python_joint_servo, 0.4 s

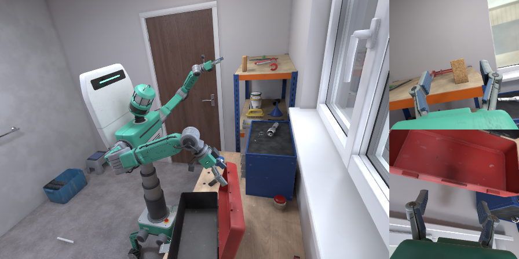R joints 123 44 72 57 -74 -73 0, 705 -456 389, 55 11 -83, -20 98 0, 96. L joints 134 74 94 102 -131 -38 -134, 529 502 713, 94 -1 34, 0 -100 -2, 95. Torso joints 345. Base. Camera 857 -1151 950, -31 85 -43, 95 29 -11
right.servo_j([2.145, 0.760, 1.262, 0.990, -1.288, -1.280, 0.006])
right.gripper.move(0.096)
left.servo_j([2.345, 1.293, 1.634, 1.772, -2.287, -0.665, -2.336])
left.gripper.move(0.095)
torso.move(0.345)
base.move(0.000, 0.000, 0.000)

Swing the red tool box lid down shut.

right.servo_j([2.129, 0.757, 1.257, 0.984, -1.286, -1.263, 0.002])
left.servo_j([2.345, 1.292, 1.634, 1.771, -2.287, -0.664, -2.336])
